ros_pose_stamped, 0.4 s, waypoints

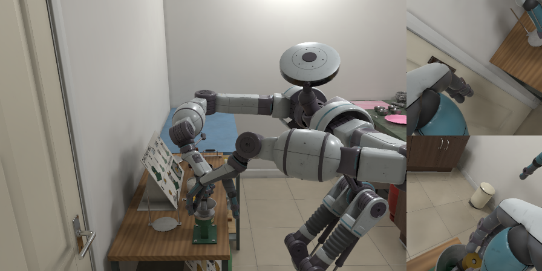R 631 162 1005, -1 -2 -100, -38 93 -2, 22, tips 21 36 153, 33 78 154, 9 79 153. L 633 430 1078, 10 25 -96, -91 42 1, 119, tips 22 13 151, 30 -130 153, 6 -130 155. Base. Camera 792 1395 1683, -13 -93 -33, -99 15 -3
right_pose: {position: {x: 0.6306, y: 0.1621, z: 1.0052}, orientation: {x: 0.191, y: -0.982, z: 0.009, w: 0.008}}
right_gripper: {position: 0.0219}
right_thumb: {thumb_x: 0.0205, thumb_y: 0.0360, thumb_z: 0.1526}
right_index: {index_x: 0.0333, index_y: 0.0780, index_z: 0.1542}
right_middle: {middle_x: 0.0087, middle_y: 0.0785, middle_z: 0.1529}
left_pose: {position: {x: 0.6333, y: 0.4295, z: 1.0782}, orientation: {x: -0.533, y: 0.836, z: 0.077, w: 0.111}}
left_gripper: {position: 0.1190}
left_thumb: {thumb_x: 0.0218, thumb_y: 0.0133, thumb_z: 0.1515}
left_index: {index_x: 0.0301, index_y: -0.1301, index_z: 0.1534}
left_middle: {middle_x: 0.0057, middle_y: -0.1304, middle_z: 0.1546}
base: {forward: 0.0000, left: 0.0000, turn_left: 0.000}

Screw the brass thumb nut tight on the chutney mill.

right_pose: {position: {x: 0.6293, y: 0.1627, z: 1.0046}, orientation: {x: -0.097, y: -0.995, z: 0.004, w: 0.004}}
right_gripper: {position: 0.0072}
right_thumb: {thumb_x: 0.0241, thumb_y: 0.0547, thumb_z: 0.1471}
right_index: {index_x: 0.0318, index_y: 0.0690, index_z: 0.1515}
right_middle: {middle_x: 0.0086, middle_y: 0.0737, middle_z: 0.1511}
left_pose: {position: {x: 0.6333, y: 0.4304, z: 1.0784}, orientation: {x: -0.533, y: 0.835, z: 0.077, w: 0.111}}
left_gripper: {position: 0.1184}
left_thumb: {thumb_x: 0.0218, thumb_y: 0.0134, thumb_z: 0.1514}
left_index: {index_x: 0.0300, index_y: -0.1302, index_z: 0.1535}
left_middle: {middle_x: 0.0058, middle_y: -0.1299, middle_z: 0.1545}
base: {forward: 0.0000, left: -0.0001, turn_left: 0.000}
